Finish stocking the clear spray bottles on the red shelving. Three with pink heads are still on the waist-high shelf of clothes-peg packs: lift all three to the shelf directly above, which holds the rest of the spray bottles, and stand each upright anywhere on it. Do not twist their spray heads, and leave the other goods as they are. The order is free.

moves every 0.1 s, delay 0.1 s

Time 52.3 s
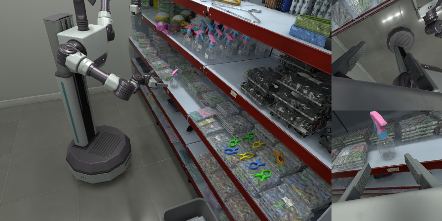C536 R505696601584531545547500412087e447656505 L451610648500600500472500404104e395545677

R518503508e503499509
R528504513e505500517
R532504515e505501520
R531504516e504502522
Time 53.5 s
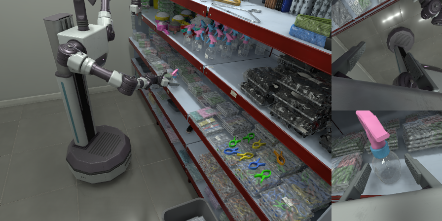C536 R527699613584531545547500412087e449657520 L451610648500600500472500404104e395545677

hold
hold
hold
R499499499500500500468
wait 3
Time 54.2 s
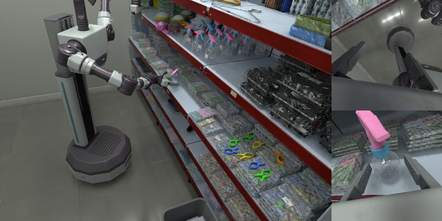C536 R527699613584531545547500412080e449657520 L451610648500600500472500404104e395545677

hold
hold
hold
hold
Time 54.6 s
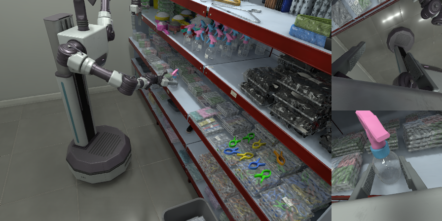C536 R527699613584531545547500412059e449657520 L451610648500600500472500404104e395545677

R499497500500500500495
R498489500
R496477500e504488493
R490463500500497499500e507480486
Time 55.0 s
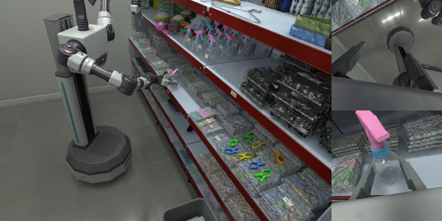C536 R527698613584531545547500412058e450657520 L451610648500600500472500404104e395545677

R484452502500494499500e507475479
R476446503500491500500e506474475
R472443505501490500500e504473475
R471443506500488500500e504470478
